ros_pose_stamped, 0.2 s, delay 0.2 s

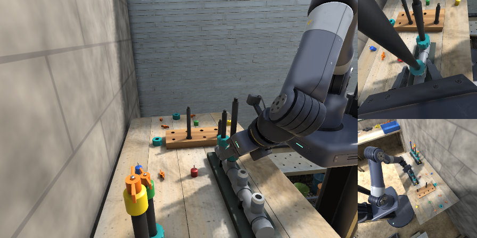R 450 186 97, 26 -62 -74, -92 -39 1, 49. Base. Camera 628 636 401, -7 -92 -39, -99 10 -4
pose: {position: {x: 0.4501, y: 0.1860, z: 0.0969}, orientation: {x: 0.780, y: -0.513, z: 0.297, w: 0.200}}
gripper: {position: 0.0485}
base: {forward: 0.0000, left: 0.0000, turn_left: 0.000}

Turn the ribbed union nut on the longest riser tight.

pose: {position: {x: 0.4490, y: 0.1854, z: 0.0969}, orientation: {x: 0.912, y: -0.204, z: 0.348, w: 0.081}}
